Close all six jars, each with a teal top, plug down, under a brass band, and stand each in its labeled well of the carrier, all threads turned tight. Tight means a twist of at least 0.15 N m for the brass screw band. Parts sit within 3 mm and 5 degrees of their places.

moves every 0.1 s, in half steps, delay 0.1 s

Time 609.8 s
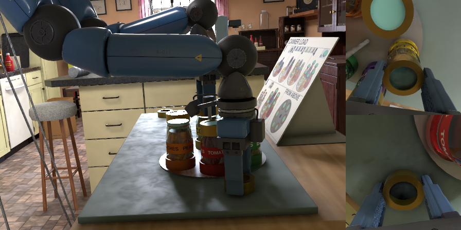C512 R522570406500600499539501592055e444495414 L514547470500600500497500600055e443496505

L498508502500608502500
L498508502500608502500
L498508502500606500500
L498508502500606500500
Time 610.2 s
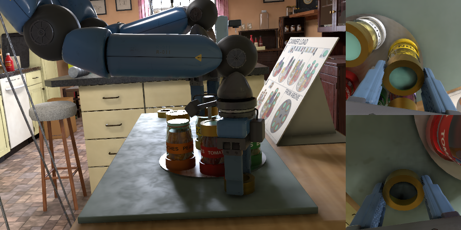C512 R522570406500600499539501592055e444495414 L514548470500600500570500571055e443496505

L498508502500608502500
L500508502500608502500
L500508502500608500500
L500508502500606500500
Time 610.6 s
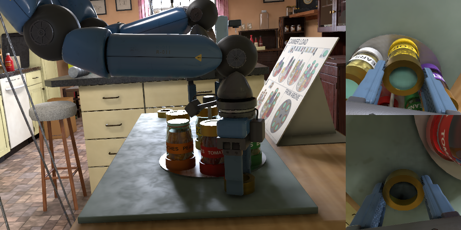C512 R522570406500600499539501592055e444495414 L514548470500600500600500499055e443496505

L500508502500606500500
L500508502500608500500
L500506502500608500500
L500506502500606500500
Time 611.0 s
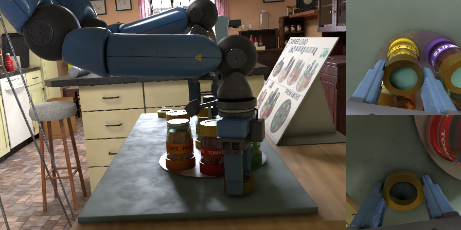C512 R522570406500600499539501592055e444495414 L514548470500600500568500427055e443496505

L500504502500604500513
L500504500500592500500
L500504500500572500500
L500502500500542500500
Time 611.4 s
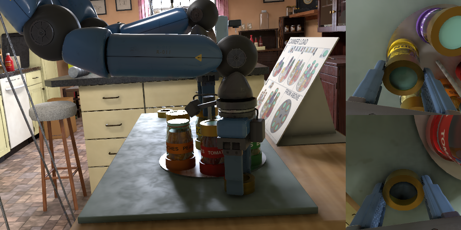C512 R522570406500600499539501592055e444495414 L514548470500600500500500400059e443496505

hold
L500498500500502500500
hold
hold
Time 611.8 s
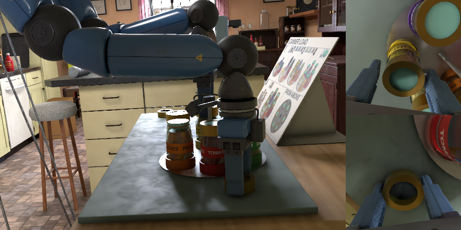C512 R522570406500600499539501592055e444495414 L514548470499600500481500402068e443496505

hold
R500488500500490500500 L498490500500470500500
R500476500500474500500 L498480500500438500500
R500468504500448500500 L498474500500414500500
R501462508500424500500 L500472500500396500470
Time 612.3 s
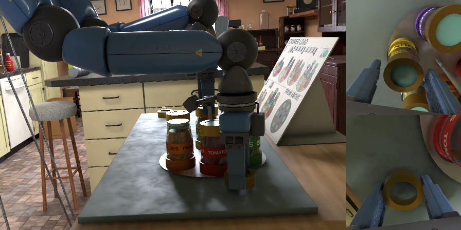C512 R522566406500600499525501597055e444496414 L514546470500600500512500401068e443496505

R503464510500408500500 L500482500500388500500
R503470510500402500500 L500494500502388500500
R503472512500400502500 L498500500502390502500
R503472512500398502500 L500500500500388500500
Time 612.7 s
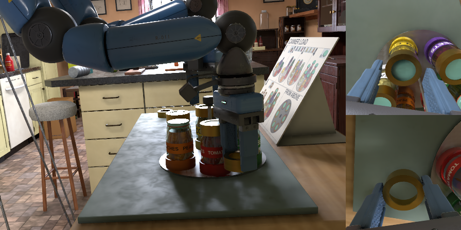C512 R523559408501600500457501590055e443496415 L514543470500600500582500443055e443496505

R503472512500398500500 L500500500500388500500
R503472512500400500500 L498500500500388500500
R501472512500400500500 L498498500500388500500
R503470512500400500500 L498500500500388500500
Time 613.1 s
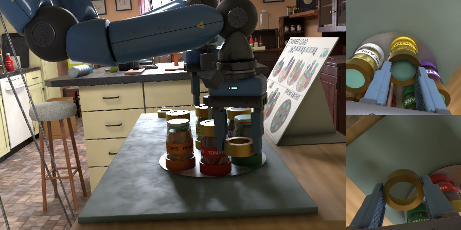C512 R524553410500600500406500534055e444496416 L514543470500600500597500524038e443496505

R503472512498400500500 L500500500500388500500
R503472512498400500500 L500500500500388500500
R501472512500398500500 L500498500500388500500
R503472510500400500500 L500500500500390500500
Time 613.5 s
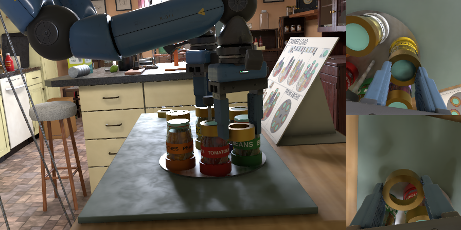C512 R524546413500600499409500459055e444495417 L514543470500600500545500589038e443496505

R503474510500402502500 L500500500500388500500
R503474512500406502500 L500498500500388500500
R501478510500428500500 L500498500500388500500
R500486504500454500500 L498500500500388500500
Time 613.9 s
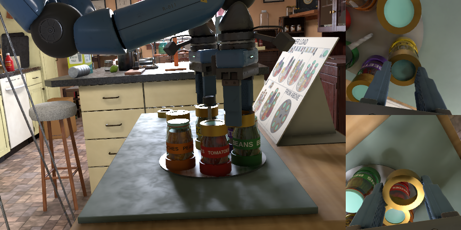C512 R525541415500600500458500409055e446494418 L514542470500600500463500593038e443496505

R500494502500478500500 L498502500500388500500
L500504500500392500500
R500500500500498500500 L500504500500406500500
L500504500500428500500
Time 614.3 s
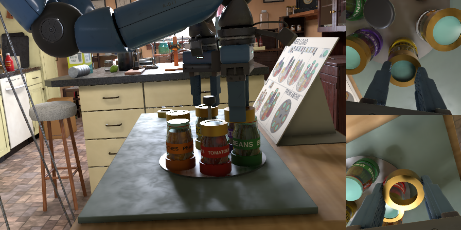C512 R525540416500600500472500404055e446494418 L514543470500600500407500536038e443496505

L500508500500486500500
L498512502500544500500
L498512502500584500500
L498512502500604500500
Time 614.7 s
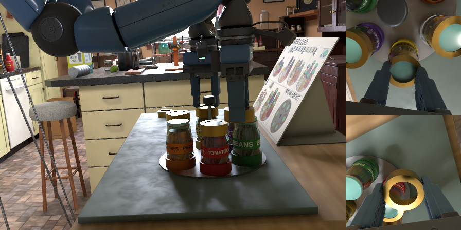C512 R525539416500600500473500404055e446494418 L514544470500600500408500538038e443495505

L498512500500612502500
L500512500500614502500
L498512500500614500500
L498512502500614500500
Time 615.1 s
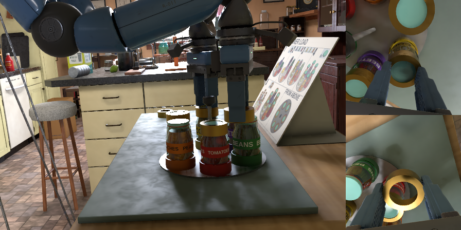C512 R525540416500600500473500404055e446494418 L514544470500600500466500594038e443495505

L498512500500614502500
L498512500500614502500
L498512500500614500500
L498514500500614500500
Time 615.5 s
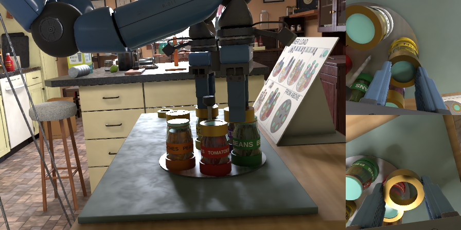C512 R525540416500600500473500404055e446494418 L514544470500600500548500588038e443495505

L498516500500614502500
L498518500500614502500
L498522500500614500500
L498528500500614500500
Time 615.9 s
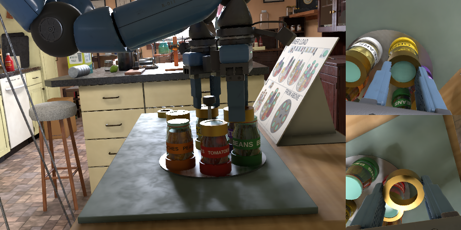C512 R525539416500600499473500404055e446494418 L514544470500600500597500522038e443495505

L498532500500614502500
L498536500500614502500
L498540500500614502500
L498542500500612502500
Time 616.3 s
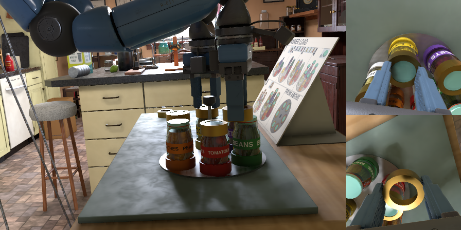C512 R524539416501600499473500404055e446494418 L514544470500600500581500442038e444495505

L498544500500604502500
L498542500500592502500
L496542502500580502500
L496542502500570502500
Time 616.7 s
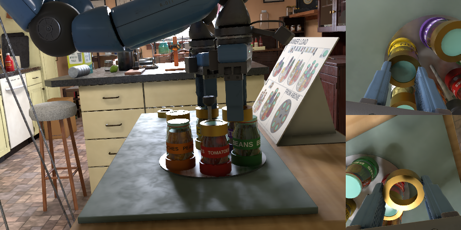C512 R524539416501600499473500404055e446494418 L514544470501600500522500403038e444495505

L496542502500560502500
L496542502500550502500
L496542502500530502500
hold
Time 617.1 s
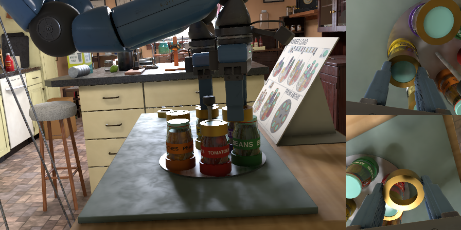C512 R524539416501600499473500404055e446494418 L514544470501600500484500401038e444495505

hold
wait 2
R508504499
R512506499
R514508499
